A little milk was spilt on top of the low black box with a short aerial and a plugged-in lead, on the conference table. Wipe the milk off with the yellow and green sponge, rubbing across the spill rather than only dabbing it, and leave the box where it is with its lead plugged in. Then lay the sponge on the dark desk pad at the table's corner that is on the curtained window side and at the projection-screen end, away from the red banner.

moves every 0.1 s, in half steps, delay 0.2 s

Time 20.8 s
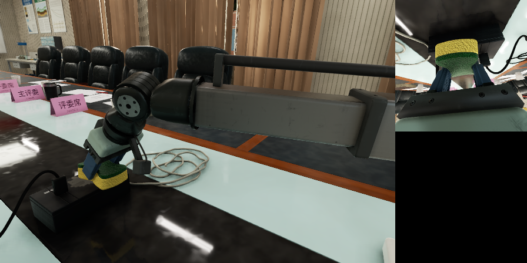C519 R447564368448578534445500416046e500522344

R530464481
R514482488
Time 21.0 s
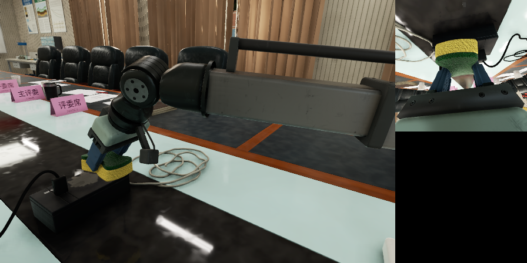C519 R451558366448578534445500416046e504516341

R504494496
R500500500
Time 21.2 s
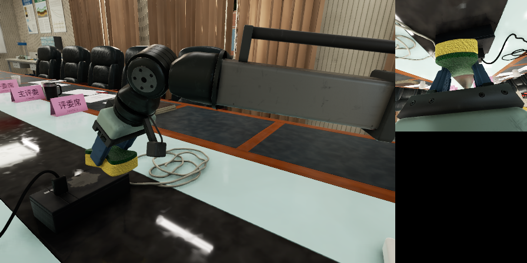C519 R454555364448578534445500416046e508513339

hold
R502500500
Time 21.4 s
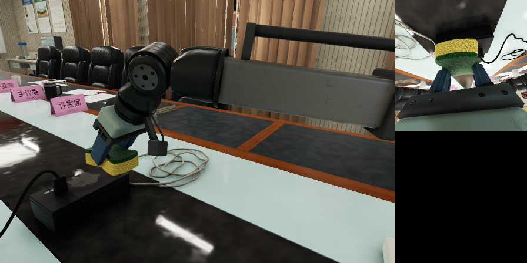C519 R454554364448578534445500416046e509512339

R512498508
R528496517
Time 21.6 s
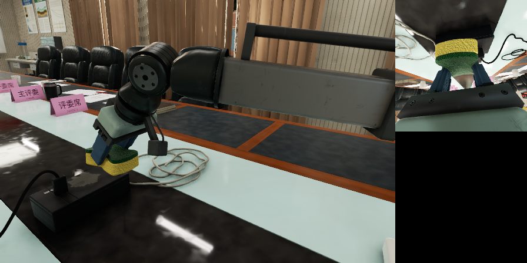C519 R454554364448578534445500416046e509512339

R547492529
R567492540502500498500
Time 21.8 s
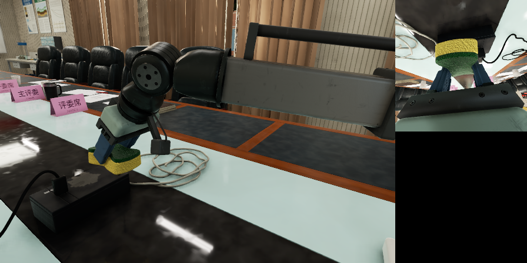C519 R456554365448578534445500416046e510512339

R581492548
R587494552502498498500
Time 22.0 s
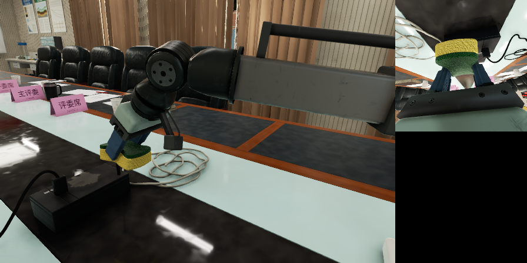C519 R462553368448578534445500416046e514511342

R591498556
R593502554502500498500
